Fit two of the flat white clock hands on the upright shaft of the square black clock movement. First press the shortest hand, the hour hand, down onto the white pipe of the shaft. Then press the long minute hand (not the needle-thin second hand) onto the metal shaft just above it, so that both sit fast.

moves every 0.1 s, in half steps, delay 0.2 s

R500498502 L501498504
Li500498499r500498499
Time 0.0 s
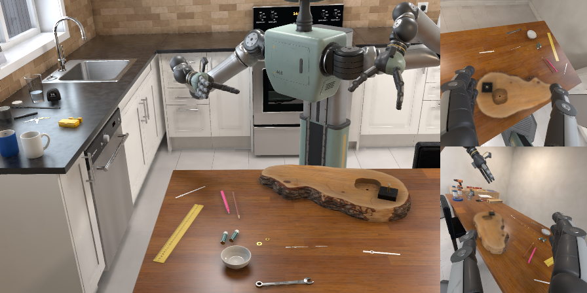C526 R493638660565508425429472436126t500425645i523574647m500574647r477574647e467674774 L613624592453573450417481552126t500576645i523426647m500426647r477426647e699612661

Li500490495r500490495
Li500486493r500486493
Li500480489r500480489
Li500485491r500485491
Li500487491r500487491
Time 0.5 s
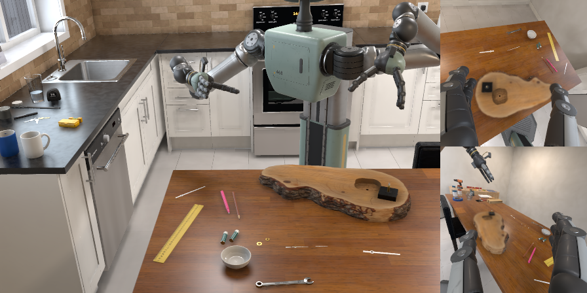C526 R493638660565508425429472436126t500425645i523574647m500574647r477574647e467674774 L613624592453573451416481552126t500576645i523416642m500426647r477416642e699612661

Li500490492r500490492
hold
hold
R495500515 L499506494503494503500t500496500i500499499m500504500r500499499e500496502
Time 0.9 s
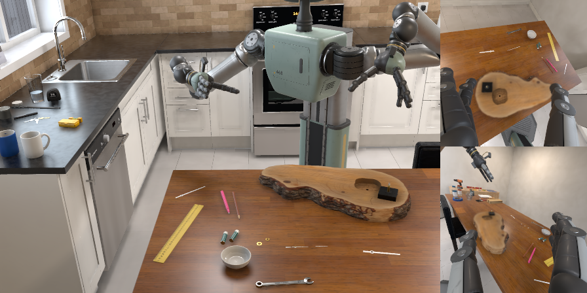C526 R493638660565508425429472436126t500425645i523574647m500574647r477574647e467674774 L613624592453573451416481552126t500576645i523399631m500426647r477399631e699612661

R484500537 L496516484510486508500t500493500m500508500e499484506
R472498558 L495526477520474516500t500490500m500510500e498466517
R466498574 L493530471530462522500t500489500m500510500e495462503
R460500585 L493532469535454527500t500490500m500510500e494478481
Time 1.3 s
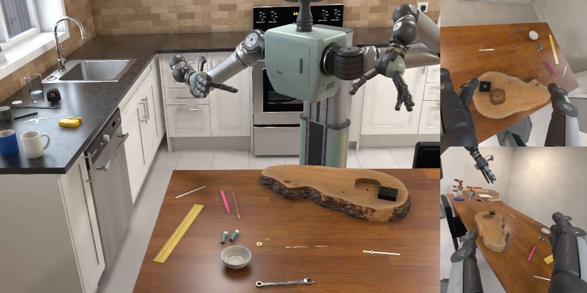C526 R491639665565508424429472436126t500425645i523574647m500574647r477574647e467673777 L612627589453574451414475544121t500571645i523398629m500432647r477398629e699610661

R455500591 L494532466538448530500t500492500m500511500e492494465
R455500591 L494534466540444530500t500494500m500511500
R458500586 L494534466539442528500t500494500m500511500e486480466
R463500580 L494534464539442526500t500494499m500511498e485470471
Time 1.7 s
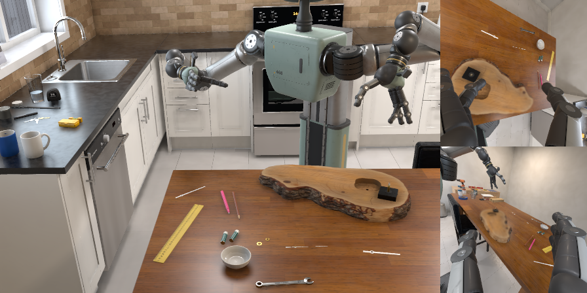C526 R482638684565508424429472436126t500425645i523574647m500574647r477574647e469670794 L611634582454577456414450501098t500560646i523398629m500444647r477398629e697605658

R466500574 L492534465539440526500t500493499m500511493
R472500558 L492534465539440526500t500492499m500511489
R481500543 L494538464538440524500t500492500m500511487
R489498525500500500500 L495538462538440522500t500491497m500510490
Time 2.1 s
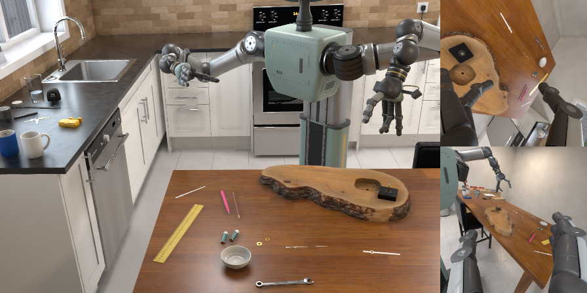C526 R473638700565508425429472436126t500425645i523574647m500574647r477574647e473664807 L609642574457582461437442449077t500553645i523398629m500459643r477398629e694601650

L493536463538440522500t500491493m500510494
L493536463536438520500t500490490m500510497
R502500501 L493538463536436520500t500491488m500510499
L491540463535436519500t500490489m500505500
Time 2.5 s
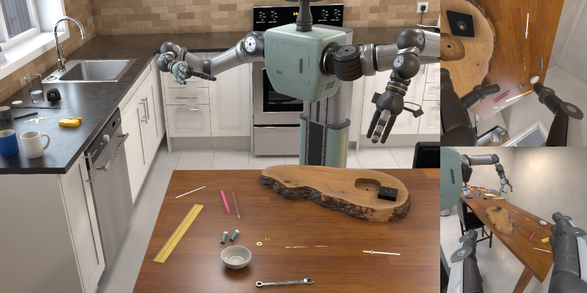C526 R471638704565508424429472436126t500425645i523574647m500574647r477574647e474661811 L607651565459585467478456413054t500543641i523398629m500472631r477398629e690602640

L491538463535436518500t500491493m500505500e471500455
L493538463535436517500t500492497e474506457
L493538463535436517500t500493499m500503500
L491538463534436515500t500494500
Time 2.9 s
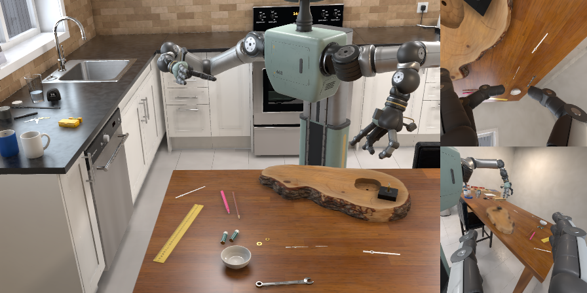C526 R471639704565508425429472436126t500425645i523574647m500574647r477574647e474661811 L605660556462588473529483406034t500531629i523398629m500479631r477398629e685604629

L493538463534434513500t500494500e467518454
L491538463532434513500e465520457
L491538463533432511500t500496500e463524455
L491538463533432509500t500500499m500502500
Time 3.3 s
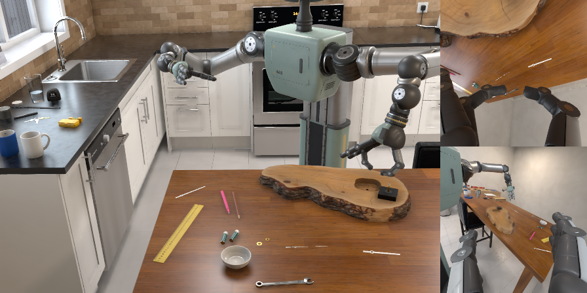C526 R471638704565508425429472436126t500425645i523574647m500574647r477574647e474661811 L603669547464591479571512431025t500524629i523398629m500481631r477398629e678608619

L494538464531432509500t500498498i500503503m500507497r500503503
L493530471524444507500t500498500i500500499m500499500r500500499
L496520482517462504500t500498500i500501500m500502499r500501500
L498512490511472504500t500498501i500499499m500496501r500499499
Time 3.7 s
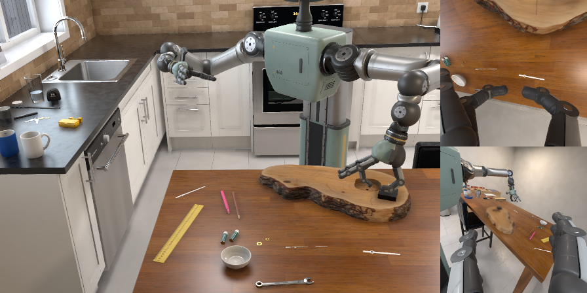C526 R471639704565508425429472436126t500425645i523574647m500574647r477574647e474661811 L601678539467593484593529479020t500522628i523398630m500485629r477398630e670615609

L500510492509476502500t500499501i500496496m500498501r500496496
L498510490509478502500i500496496r500496496
L497512488511478502500i500496496r500496496
Re496498499 L497512488511476502500e478508485
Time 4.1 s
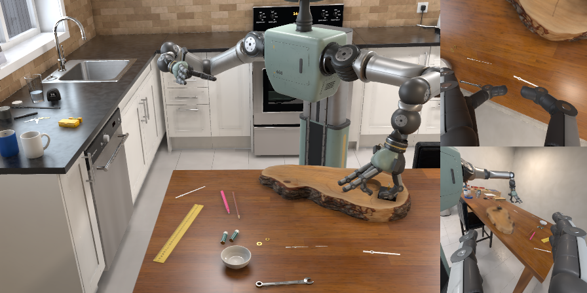C526 R471638704565508425429472436126t500425645i523574647m500574647r477574647e474661811 L601682536468594487595532503020t500520629i523400631m500482630r477400631e665620605

L497514488513472501500e480502486
L499512486513468501500e478498485
Re498496500 L497514488513468501500e476498485
L497518488513468501500e476502485
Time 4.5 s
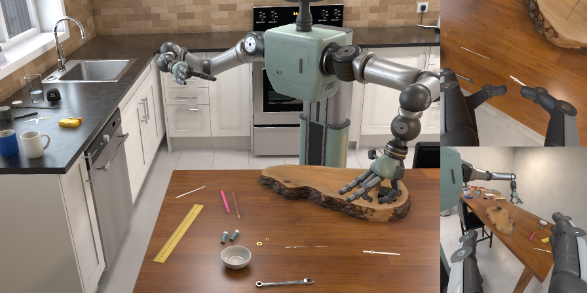C526 R471638704565508425429472435126t500425645i523574647m500574647r477574647e474661811 L600685533469595489592532524021t500520629i523400632m500482631r477400632e661623602

L495524479519454502500e460504479
Re499504496 L494534473527438502500e444500470
L491534469527432500500e437494469
L493532469526430498500e430492471
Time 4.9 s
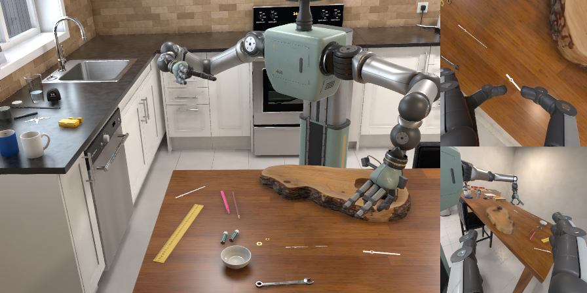C526 R471638704565508425429472436126t500425645i523574647m500574647r477574647e474661812 L599690529471596493579528555021t500520629i523400632m500482631r477400632e654623599

L494532475526432498500e424488475
L495528477522438499500e422492475
Re498500499 L496528476516450498500e417498478
L497532478512466497500e406510483
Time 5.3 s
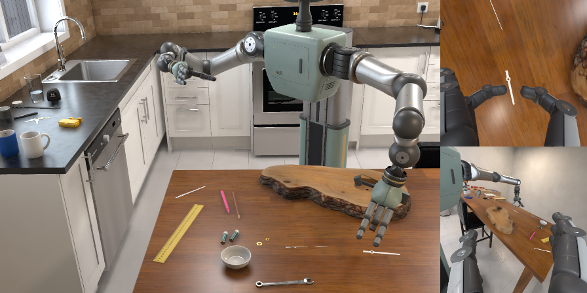C526 R471638704565508425429472436126t500425645i523574647m500574647r477574647e474662811 L597698521474597499540511591021t500520629i523400632m500482631r477400632e639621592

L496526476506482499500e403516488
L494520481e419516494
L500508490498500499500e458512497
Le487506499
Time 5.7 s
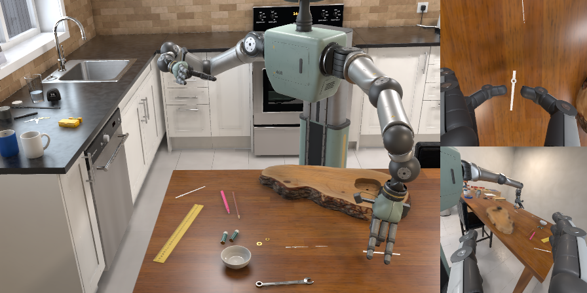C526 R471639704565508425429472436126t500425645i523574647m500574647r477574647e474662811 L596705516475597502519503598021t500520629i523400632m500482631r477400631e620622589

hold
hold
hold
hold
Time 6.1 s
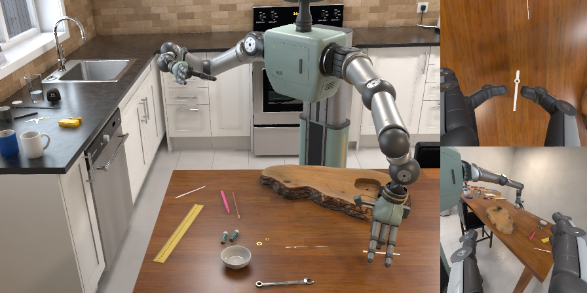C526 R472638704565508425429472435126t500425645i523574647m500574647r477574647e474662811 L596705515476597501519504598021t500520629i523400632m500482631r477400631e615624589

hold
R501498506
hold
L501498504
